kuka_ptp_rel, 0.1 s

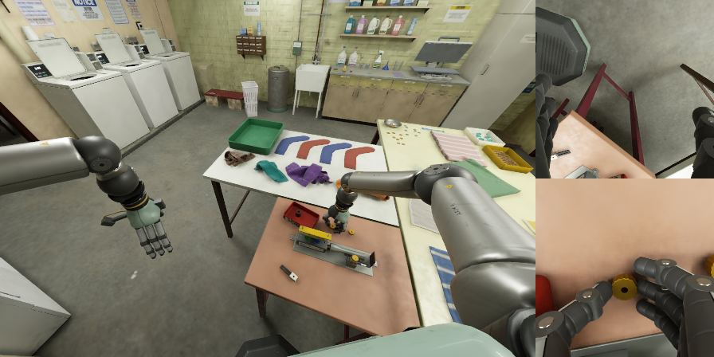R joints 80 41 -127 64 -47 11 -111, 563 -410 879, 0 0 -100, -63 -78 0, 21, tips 0 -20 145, 23 17 146, 0 18 147, -23 18 147. L joints 112 50 -119 111 -73 8 -17, 497 283 1133, 1 0 -100, 97 26 1, 126, tips 0 76 145, 23 -74 147, 0 -74 147, -23 -74 147. Torso joints 925. Base. Camera 138 -14 1657, 72 -12 -69, -16 -99 0

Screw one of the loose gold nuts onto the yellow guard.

R: PTP_REL {A1 0.07, A2 0.04, A3 0.00, A4 0.07, A5 -0.04, A6 -0.01, A7 0.01}
R: GRIP(5.0)
R: SET_thumb({thumb_x 0.0, thumb_y 2.0, thumb_z -0.4})
R: SET_index({index_x 0.0, index_y -1.2, index_z -0.5})
R: SET_middle({middle_x 0.0, middle_y -1.2, middle_z -0.4})
R: SET_ring({ring_x 0.0, ring_y -1.1, ring_z -0.5})
